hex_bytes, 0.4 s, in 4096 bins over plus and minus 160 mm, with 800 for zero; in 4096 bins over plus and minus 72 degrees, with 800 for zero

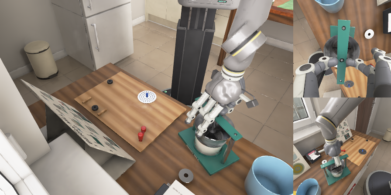R 237 532 485, -1 100 1, -89 -1 -45, 20, tips 0 -23 158, 30 96 176, 0 20 161, -30 96 176. Base. Camera 1461, 0 68 74, 100 1 0

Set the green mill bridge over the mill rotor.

8027FF875800800800F7C800800800800800800800800800800800800800800800
